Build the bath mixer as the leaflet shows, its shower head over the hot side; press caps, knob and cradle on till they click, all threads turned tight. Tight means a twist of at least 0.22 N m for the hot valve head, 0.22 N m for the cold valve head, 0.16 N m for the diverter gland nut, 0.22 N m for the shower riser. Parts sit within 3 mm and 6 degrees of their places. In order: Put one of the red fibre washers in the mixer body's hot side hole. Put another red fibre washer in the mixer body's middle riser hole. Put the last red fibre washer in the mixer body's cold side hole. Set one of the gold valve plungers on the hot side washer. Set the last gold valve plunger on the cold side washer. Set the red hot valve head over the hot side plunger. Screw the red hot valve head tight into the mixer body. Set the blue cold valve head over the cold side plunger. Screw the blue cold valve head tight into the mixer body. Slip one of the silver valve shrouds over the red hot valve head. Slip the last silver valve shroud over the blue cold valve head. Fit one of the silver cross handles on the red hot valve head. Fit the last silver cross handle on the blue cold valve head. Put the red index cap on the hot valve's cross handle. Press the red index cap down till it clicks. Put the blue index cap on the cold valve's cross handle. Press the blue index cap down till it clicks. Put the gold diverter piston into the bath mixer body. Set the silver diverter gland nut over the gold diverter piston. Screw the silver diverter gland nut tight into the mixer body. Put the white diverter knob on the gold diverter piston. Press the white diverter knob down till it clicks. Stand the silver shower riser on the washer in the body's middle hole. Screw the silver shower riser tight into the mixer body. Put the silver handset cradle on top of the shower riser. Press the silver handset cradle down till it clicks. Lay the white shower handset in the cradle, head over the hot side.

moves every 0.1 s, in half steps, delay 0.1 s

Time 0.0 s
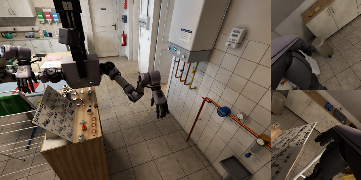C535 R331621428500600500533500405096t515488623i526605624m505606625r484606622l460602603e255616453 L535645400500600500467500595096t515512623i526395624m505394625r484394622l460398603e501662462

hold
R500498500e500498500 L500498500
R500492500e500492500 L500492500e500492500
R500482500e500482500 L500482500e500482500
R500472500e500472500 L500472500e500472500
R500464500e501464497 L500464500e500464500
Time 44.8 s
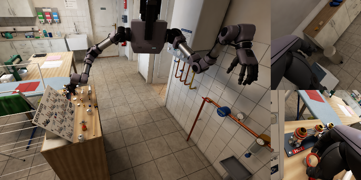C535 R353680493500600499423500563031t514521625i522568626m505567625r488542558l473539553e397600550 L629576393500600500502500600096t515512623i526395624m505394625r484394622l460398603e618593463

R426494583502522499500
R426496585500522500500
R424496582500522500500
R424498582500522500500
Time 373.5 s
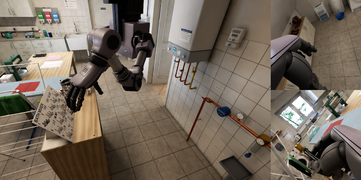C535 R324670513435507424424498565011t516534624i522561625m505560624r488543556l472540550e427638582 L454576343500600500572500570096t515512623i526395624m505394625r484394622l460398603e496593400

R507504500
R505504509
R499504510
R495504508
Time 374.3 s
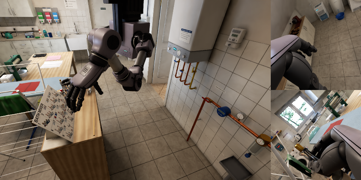C535 R324670513435507424424498565011t516534624i522561625m505560624r488543556l472540550e427638582 L454576343500600500572500570096t515512623i526395624m505394625r484394622l460398603e496593400

R505508501
R503512501
R501512502
hold
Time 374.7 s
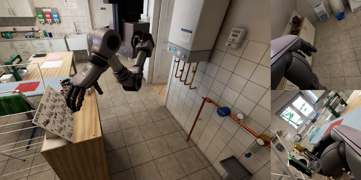C535 R324670513435507424424498565011t516534624i522561625m505560624r488543556l472540550e427638582 L454576343500600500572500570096t515512623i526395624m505394625r484394622l460398603e496593400

hold
R503498501
R501484502
R500472500500500500500
R496466498
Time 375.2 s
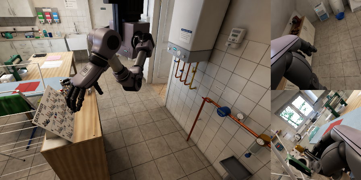C535 R325669514435508424424498565011t514534624i522561625m505561625r488543556l472540550e427638583 L455577343500600500572500570096t515512623i526395624m505394625r484394622l460398603e496593400

R499478498
hold
Rt506532485m500482492
hold
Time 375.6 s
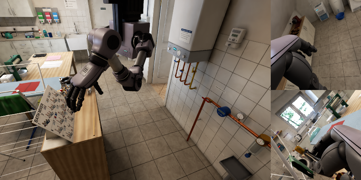C535 R324664513435507424424498565012t513534624i522560625m505561625r488543556l472540550e428637585 L454576343500600500572500570096t515512623i526395624m505394625r484394622l460398603e496593400

hold
R498504501496500493500
R499510503494500485500
R501518502495500487500
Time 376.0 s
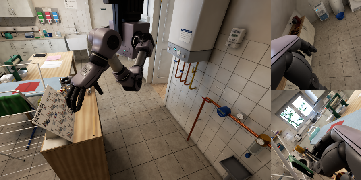C535 R324665513435508424424500565012t513534624i522560625m505561625r488543556l472540550e428637584 L454576343500600500572500570096t515512623i526395624m505394625r484394622l460398603e496593400

R503524501
R500526500
R500522500
R499514498t507532485
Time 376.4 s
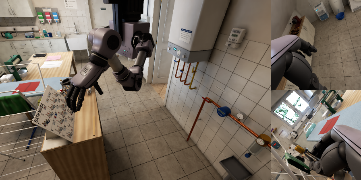C535 R324670514436509424424506565012t514534624i522560625m505561625r488543556l472540550e428638583 L454576343500600500572500570096t515512623i526395624m505394625r484394622l460398603e496593400

hold
hold
R504510502
hold
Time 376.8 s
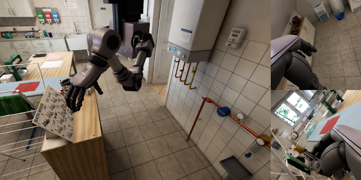C535 R324670513435509424424505565012t515534624i522560625m505561625r488543556l472540550e428638583 L454576343500600500572500570096t515512623i526395624m505394625r484394622l460398603e496593400

R503506501
R503502501
R503500498
hold
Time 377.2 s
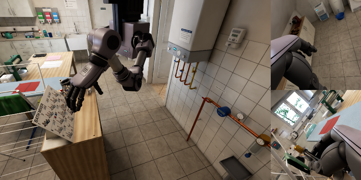C535 R324670514436509424424506565012t515534624i522560625m505561625r488543556l472540550e428638583 L454576343500600500572500570096t515512623i526395624m505394625r484394622l460398603e496593400

R504502500
R504502502
R500502504
R498502504
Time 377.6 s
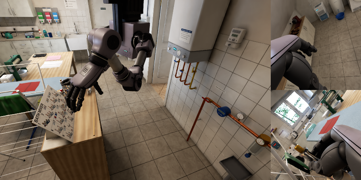C535 R325670514436509424424506565012t515534624i522560625m505561625r488543556l472540550e428638583 L454576343500600500572500570096t515512623i526395624m505394625r484394622l460398603e496593400

R496502500
R498502497
R501504495
R505504497
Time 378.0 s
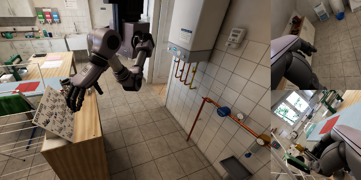C535 R324669513436509424424506565011t516534624i522561625m505560625r488543556l472540550e428638583 L454576343500600500572500570096t515512623i526395624m505394625r484394622l460398603e496593400

R507504500
R506504506
R501504509t503533485m500484492
R495504508
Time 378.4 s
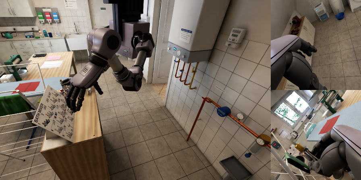C535 R325670513436509424424506565011t516534624i522561625m505560625r488543556l472540550e428638583 L454576343500600500572500570096t515512623i526395624m505394625r484394622l460398603e496593400

R494504501
R495504496
R501504497
R504504500
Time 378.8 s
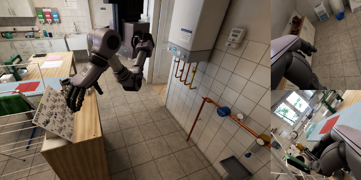C535 R324670514436509424424506565011t516534624i522561625m505559625r488543556l472540550e427638583 L454576343500600500572500570096t515512623i526395624m505394625r484394622l460398603e496593400

R506508503
R504512502
hold
hold
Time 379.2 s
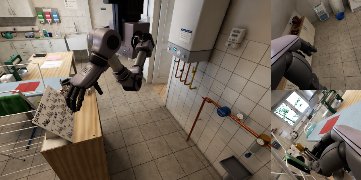C535 R324670514435509424424506565011t517534624i522561625m505559625r488543556l472540550e428638583 L454576343500600500572500570096t515512623i526395624m505394625r484394622l460398603e496593400

R503496501
R502482499t501533485m500485492
R500472500500500500500
R497466499
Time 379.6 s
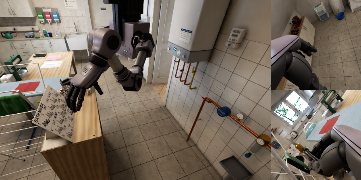C535 R324669514436510424424506565011t515534624i522560625m505560625r488543556l472540550e428638584 L455577343500600500572500570096t515512623i526395624m505394625r484394622l460398603e496593400

R497480499
hold
R500498500
hold
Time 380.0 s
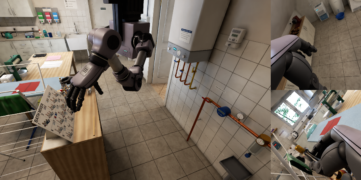C535 R324664513436509424424506565012t513534624i522560625m505561625r488543556l472540550e429637585 L454576343500600500572500570096t515512623i526395624m505394625r484394622l460398603e496593400

hold
R500504500504500502500
R500510500506500503500
R500518500t506533485m500483491
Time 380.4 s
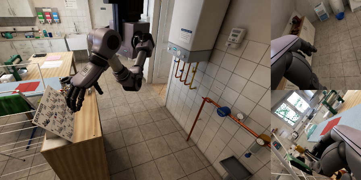C535 R324665514436510424424505565012t513534624i522560625m505561625r488543556l472540550e429637585 L454576343500600500572500570096t515512623i526395624m505394625r484394622l460398603e496593400

R500526500501500502500
R500526500
R500522500
R500514500
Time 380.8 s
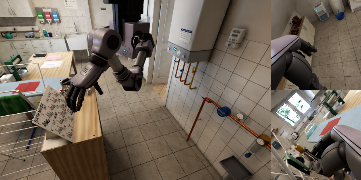C535 R324669514435510424424503565011t514534624i522560625m505560625r488543556l472540550e428638583 L454576343500600500572500570096t515512623i526395624m505394625r484394622l460398603e496593400

hold
hold
hold
R504506502
R504500502
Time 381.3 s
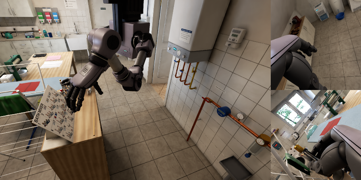C535 R324670513435509424424502565011t516534624i522560625m505560625r488543556l472540550e427638583 L454576343500600500572500570096t515512623i526395624m505394625r484394622l460398603e496593400

R503500501
R502502496
R502502499
R502502503
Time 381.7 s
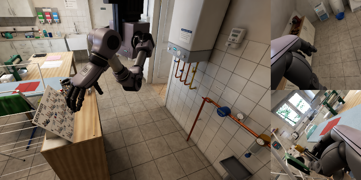C535 R324670513435510424424503565011t515534624i522560625m505560625r488543556l472540550e428638583 L454576343500600500572500570096t515512623i526395624m505394625r484394622l460398603e496593400

R500502507
R499502505
R496502500
R498502497
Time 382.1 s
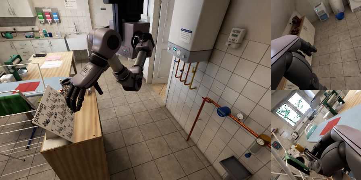C535 R324670514435510424424503565011t515534624i522560625m505560625r488543556l472540550e427638583 L454576343500600500572500570096t515512623i526395624m505394625r484394622l460398603e496593400

R501502495
R506504494
R507504500
R506504506
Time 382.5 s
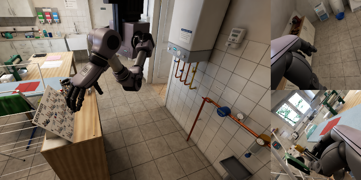C535 R324670513435510424424503565011t515534624i522560625m505560625r488543556l472540550e428638583 L454576343500600500572500570096t515512623i526395624m505394625r484394622l460398603e496593400

R499502510
R495504508
R494504501
R495504496
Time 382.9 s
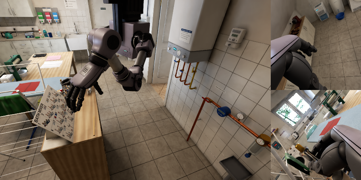C535 R324670514435510424424503565011t516534624i522560625m505560625r488543556l472540550e427638583 L454576343500600500572500570096t515512623i526395624m505394625r484394622l460398603e496593400

R501504497
R505504501
R506508503m500485493
R503510501
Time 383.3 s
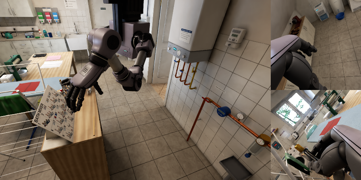C535 R324670514435510424424503565011t516534624i522560625m505560624r488543556l472540550e427638583 L454576343500600500572500570096t515512623i526395624m505394625r484394622l460398603e496593400

R503512501
hold
hold
R504510502
